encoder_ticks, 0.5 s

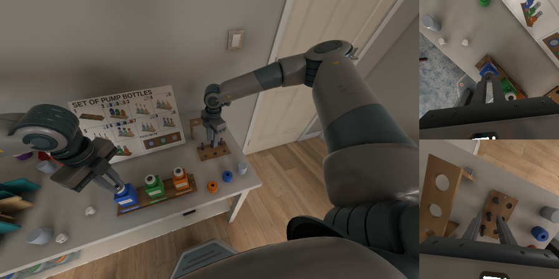R joints 103 36 -118 108 -87 67 -36, 597 -194 847, 0 0 -100, -97 -25 0, 42. L joints 96 47 -91 138 -86 90 -35, 435 197 943, 1 0 -100, 81 -59 0, 15. Torso joints 658. Base. Camera 154 -26 1383, 64 -22 -74, -32 -95 1
3223,2463,702,3272,1062,2811,1635,42,3145,2588,1014,3623,1073,3067,1648,15,658,0,0,2048

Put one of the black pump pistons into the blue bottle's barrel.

3223,2459,702,3269,1065,2814,1638,8,3145,2587,1014,3622,1074,3067,1649,25,658,0,0,2048
